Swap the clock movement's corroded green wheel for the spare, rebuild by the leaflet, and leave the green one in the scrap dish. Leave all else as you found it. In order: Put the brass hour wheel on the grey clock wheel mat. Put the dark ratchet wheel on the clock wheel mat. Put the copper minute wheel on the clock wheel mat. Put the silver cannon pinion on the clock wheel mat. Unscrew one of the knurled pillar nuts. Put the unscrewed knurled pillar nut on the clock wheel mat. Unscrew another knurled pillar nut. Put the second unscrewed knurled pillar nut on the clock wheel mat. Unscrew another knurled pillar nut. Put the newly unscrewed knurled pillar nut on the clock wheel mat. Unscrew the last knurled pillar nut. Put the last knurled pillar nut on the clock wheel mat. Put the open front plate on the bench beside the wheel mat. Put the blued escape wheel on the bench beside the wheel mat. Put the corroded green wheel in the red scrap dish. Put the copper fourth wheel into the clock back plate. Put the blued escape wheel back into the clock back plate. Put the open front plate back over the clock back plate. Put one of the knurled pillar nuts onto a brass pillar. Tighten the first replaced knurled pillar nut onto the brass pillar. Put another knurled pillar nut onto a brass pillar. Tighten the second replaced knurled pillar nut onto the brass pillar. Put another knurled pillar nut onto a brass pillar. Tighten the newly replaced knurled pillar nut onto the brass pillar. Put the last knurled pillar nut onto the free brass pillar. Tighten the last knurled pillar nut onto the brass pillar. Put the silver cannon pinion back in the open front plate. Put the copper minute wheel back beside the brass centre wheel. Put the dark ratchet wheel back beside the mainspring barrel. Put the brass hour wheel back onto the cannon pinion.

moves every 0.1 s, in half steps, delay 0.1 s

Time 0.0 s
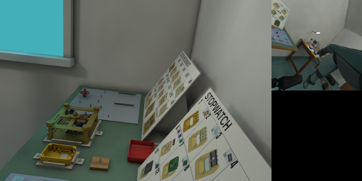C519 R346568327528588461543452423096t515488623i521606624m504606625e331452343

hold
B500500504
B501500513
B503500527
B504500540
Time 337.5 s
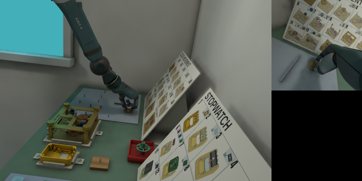C519 R503602481506595532598500482002t515535624i516559625m506544572e423481454

Rm500500497
R500498500
R500488500m500500497
R500478500
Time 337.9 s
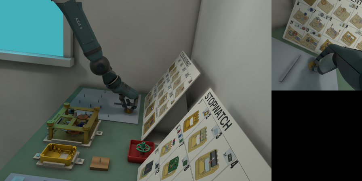C519 R503602481506595532598500482002t515535624i516559626m506544569e423480454

R500482500
Rm500500497
hold
hold
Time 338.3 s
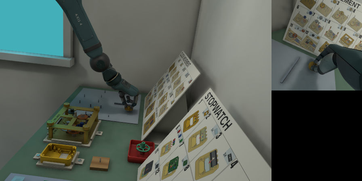C519 R503599481506595532598500482002t515535624i516559626m506544566e422478454

Rm500501498
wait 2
R500494500
R500484500
R498462497
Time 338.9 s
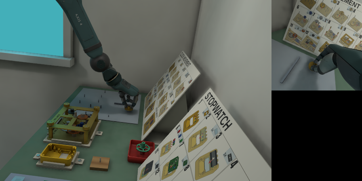C519 R503599481506595532598500482002t515535624i516559626m507545563e422477454

R490444490500502500500
R472436471500504500500
R453438452500506500500
R438454438500508500500
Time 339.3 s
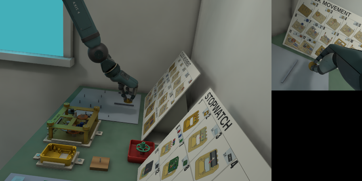C519 R500588477506595532598500481002t515535624i516559626m507545563e420466452

R431472431501510502500
R429484428500512503500
R426492425500512503500
R426498425500514500500
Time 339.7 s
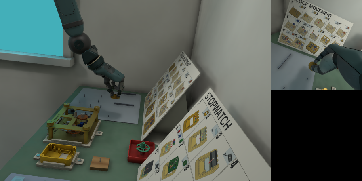C519 R486580463509595531596500473002t515535624i516559626m507545563e416452446

R426502425500514500500
R426502425498516501500
R428502424500516503500
R431502429498516501500
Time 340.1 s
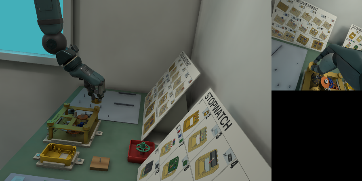C519 R472580449512594530593500465002t515535624i516559626m507545563e414446437

R440504437500514500500
R460510458500510500500
R478516476500506500500
R492512489
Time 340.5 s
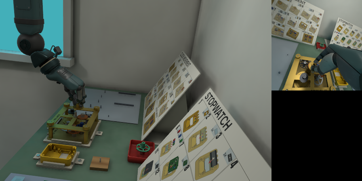C519 R457581434515594529589500454002t515535624i516559626m507545563e413445430

hold
R500500497
hold
hold
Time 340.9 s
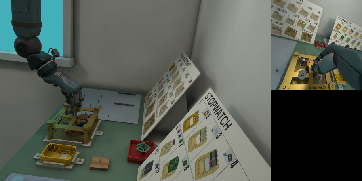C519 R456583432516595528588500453002t515535624i516559626m507545563e413446429

R500500500
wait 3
R500502500
R500504500
R500506500
R500508500
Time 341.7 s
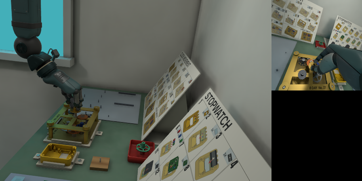C519 R456583432516595528588500453002t515535624i516559626m507545563e414447429

R500510500
R500512500
R500512500
R500512500
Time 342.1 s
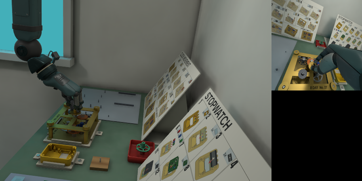C519 R456586432516595528588500453002t515535624i516559626m507545563e415449428

R499510498
R499510498
R500508500t501504499i501496499
R500504500t501500500i500499500
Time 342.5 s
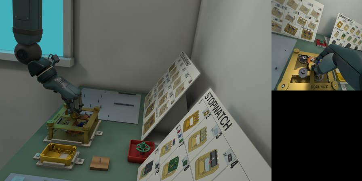C519 R456588432516595528588500453002t515535624i516559626m507545563e416451428

Rt500498500i500502500
Rt499496500i499504500
Rt500497500
Rm500500501
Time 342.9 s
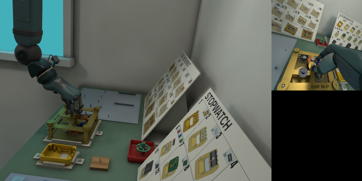C519 R456588432516595528588500453006t515532625i516561626m507545563e416452428

Rm500501503
R500500500m500499506
Rm500497506
Rm500498506
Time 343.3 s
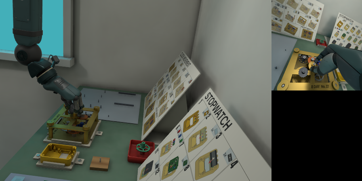C519 R456589432516595528588500453009t515531625i515564626m507545566e416452428

Rm500500505
hold
hold
R500484500m499500502
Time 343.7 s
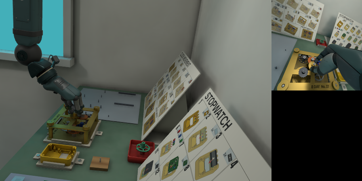C519 R456589432516595528588500453008t515530625i515564626m507544573e416452428

R500466500t500495500i500504500
R497448500498498501500t500486500i500513500m500500501
R491432501497496502500
R476424505491488501500i500509499
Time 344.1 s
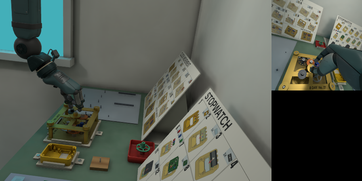C519 R456582432515595528588500453015t515526625i515568626m506544575e413445429

R461426508486482501500
R456440507484478502500
R460456506484480502500
R470474507487484502500
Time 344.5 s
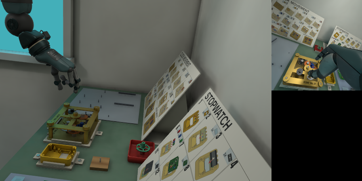C519 R449566433512597520593496464028t515517625i515576625m506544575e401430430

R482486506492490503500
R492494503497496502500
hold
R500500500
